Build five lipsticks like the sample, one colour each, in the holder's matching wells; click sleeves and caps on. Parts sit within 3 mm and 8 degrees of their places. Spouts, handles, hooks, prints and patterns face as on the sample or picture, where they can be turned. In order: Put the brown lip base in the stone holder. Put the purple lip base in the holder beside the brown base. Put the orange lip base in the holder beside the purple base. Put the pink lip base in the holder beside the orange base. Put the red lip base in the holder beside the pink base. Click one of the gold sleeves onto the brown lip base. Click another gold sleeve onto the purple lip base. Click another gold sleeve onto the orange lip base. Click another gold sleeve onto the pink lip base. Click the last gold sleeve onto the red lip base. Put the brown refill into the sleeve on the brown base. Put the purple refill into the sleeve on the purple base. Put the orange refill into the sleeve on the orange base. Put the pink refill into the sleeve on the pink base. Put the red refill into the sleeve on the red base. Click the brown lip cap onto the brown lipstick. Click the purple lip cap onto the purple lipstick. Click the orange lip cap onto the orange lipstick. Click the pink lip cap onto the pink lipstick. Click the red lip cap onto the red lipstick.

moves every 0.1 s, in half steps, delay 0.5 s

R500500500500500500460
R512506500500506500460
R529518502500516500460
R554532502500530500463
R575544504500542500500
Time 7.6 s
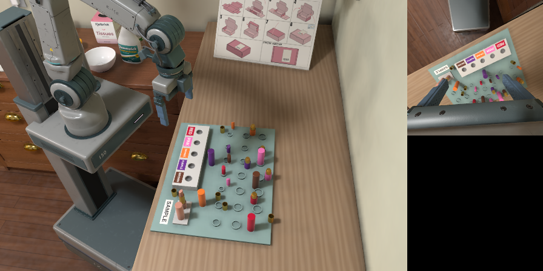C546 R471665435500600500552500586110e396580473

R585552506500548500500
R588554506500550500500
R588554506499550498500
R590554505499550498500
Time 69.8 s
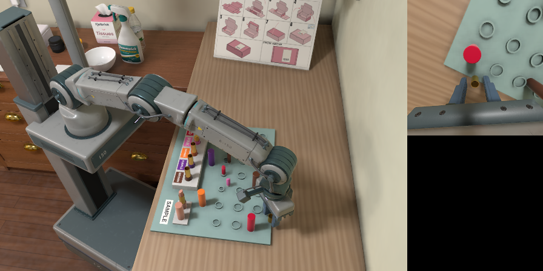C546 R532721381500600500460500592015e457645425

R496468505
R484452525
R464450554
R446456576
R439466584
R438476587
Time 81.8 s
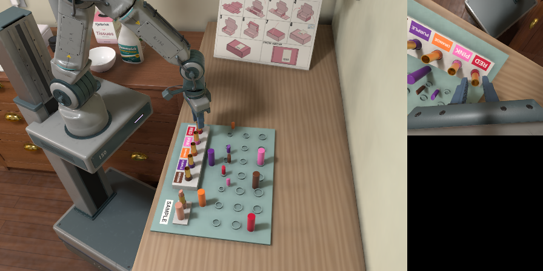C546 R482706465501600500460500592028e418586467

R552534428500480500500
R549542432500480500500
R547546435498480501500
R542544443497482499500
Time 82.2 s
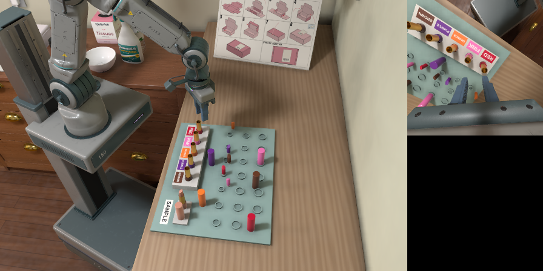C546 R488695456501600501451500587028e417586464

R535538451499484498500
R525528466500488500500
R513522479500492500500
R507512492
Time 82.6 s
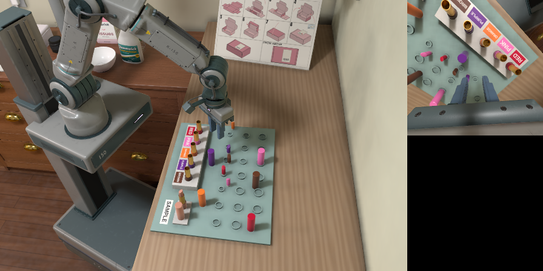C546 R499704442499600501439499579028e429594454

hold
hold
hold
R498512501
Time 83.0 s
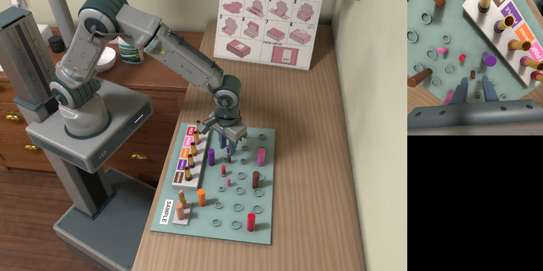C546 R505710434499600500431499573028e435600448

R499524503499500498500
R501532502
R501530502
R500522500
R500514500
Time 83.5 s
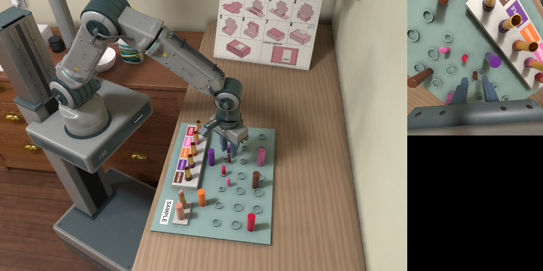C546 R505711434500600500431500573028e436601447

hold
hold
hold
R500500500500500500481
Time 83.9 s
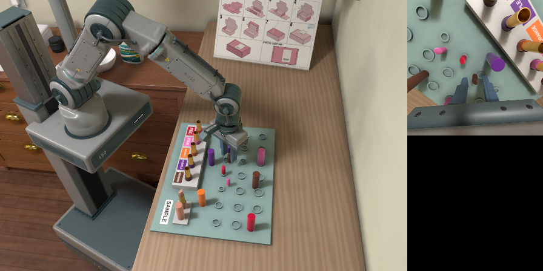C546 R505717434500600500431500573028e438603447

hold
hold
hold
R498494501
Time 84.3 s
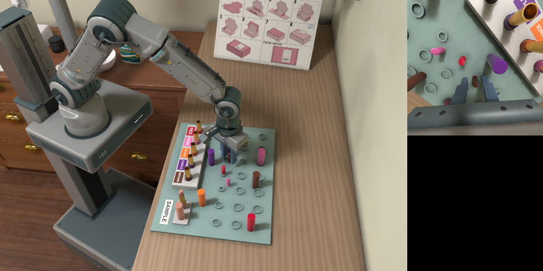C546 R505718434500600500431500573028e439604446

R498482501
R497466499500508500500
R496452497500522500500
R493446495500540500500
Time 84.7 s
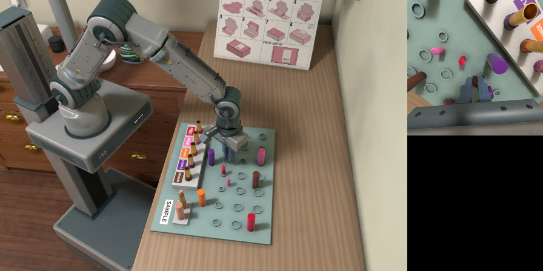C546 R505718434500600500431500572010e439604446

R486446492500558500500
R478450489500568500500
R471456484500572500500
R464462481500572500500
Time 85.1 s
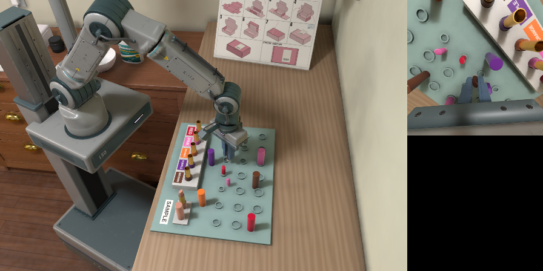C546 R505712434500600500437500577010e436601448

R458470478500572500500
R454478475500570500500
R452486474500570500500
R452492474501572502500
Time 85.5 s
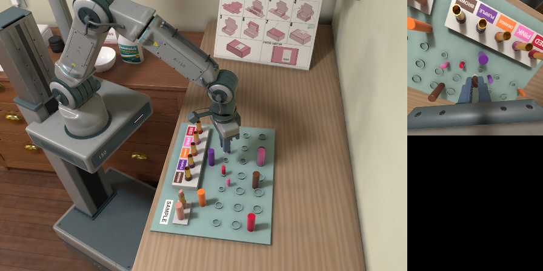C546 R501701431501600500479501598010e430595454

R451496472501572502500
R451498472500570500500
R449500473500570500500
R452504476498568501500
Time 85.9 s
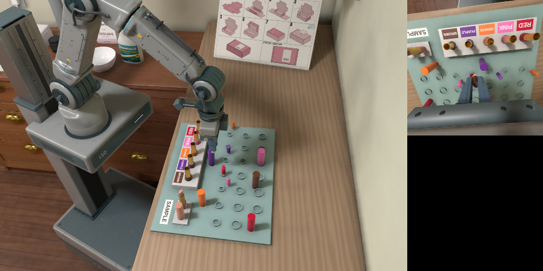C546 R491696426501600499531500595010e423590457

R461510478498560501500
R471514484500546500500
R484514491500532500500
R491510496500518500500
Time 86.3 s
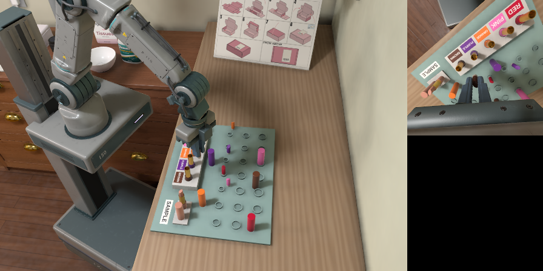C546 R480696420500600500575500566010e419588459

R497504499500508500500
hold
hold
R503510501
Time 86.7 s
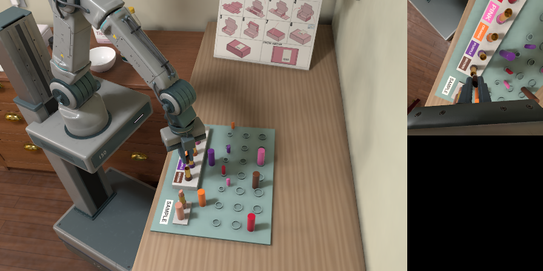C546 R474698416500600499594500535010e417587459

R503520501
R502526499
R500526500
R500520500
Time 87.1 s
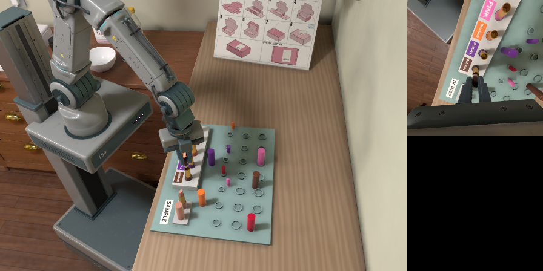C546 R473699416500600499595500531010e418587459

R500514500
R500508500
hold
hold
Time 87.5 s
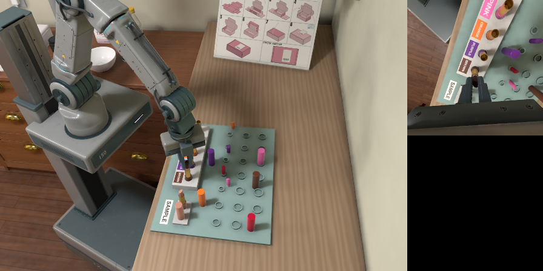C546 R474704416500600499595500532010e420589458

R500502500500500500517
hold
hold
hold
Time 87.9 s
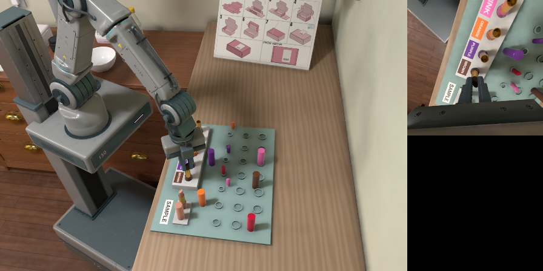C546 R474705416500600499595500532010e421590457

R500486500
R500464500
R505438504
R510416510
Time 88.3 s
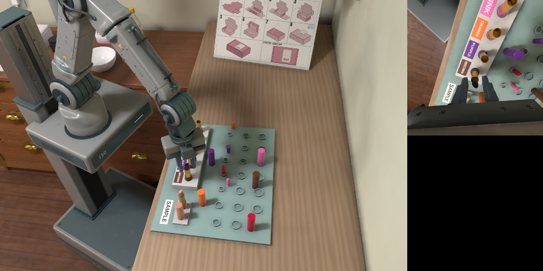C546 R474706416500600499595500532027e421590457

R531430527
R556474547
R575518561
R579540564
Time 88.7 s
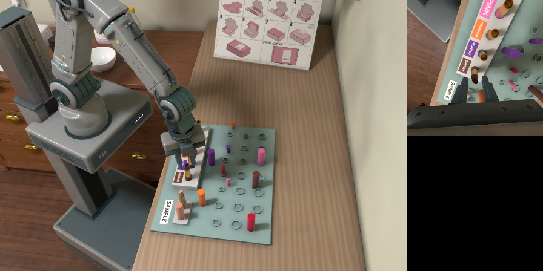C546 R474699417500600499595500532027e418588459

R574548564
R571552563502498499500
R566554557
R555554545
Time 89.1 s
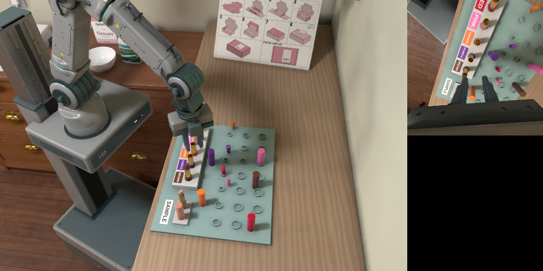C546 R485692426500600499595500532027e419587463

R538548532
R520538516
R508524507
R501510502
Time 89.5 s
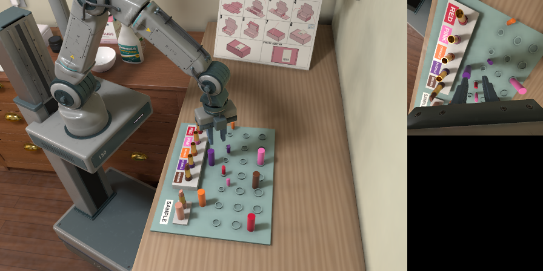C546 R500702439500600500595500532027e432594464

hold
hold
hold
R500512500
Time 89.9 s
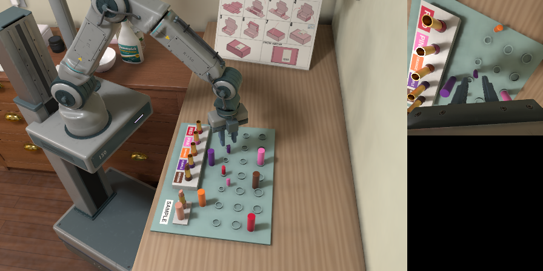C546 R505711444500600500595500532027e439598465

R500524500
R500530500
R499528498
R500520500
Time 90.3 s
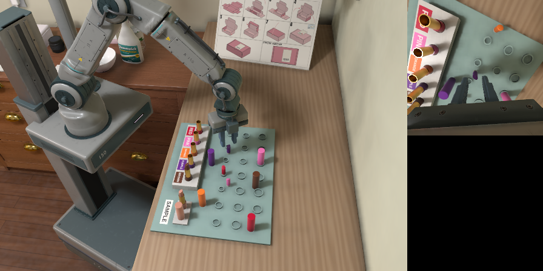C546 R505711444500600500595500532027e439598465

R500514500
hold
hold
hold
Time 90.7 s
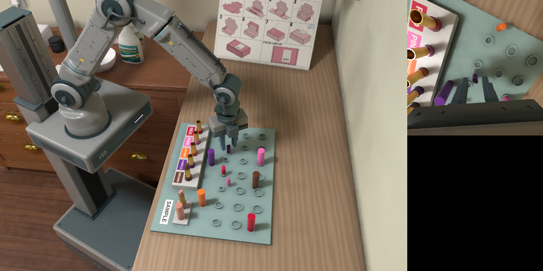C546 R505717444500600500595500532027e442600464

R500500500500500500482
hold
hold
hold
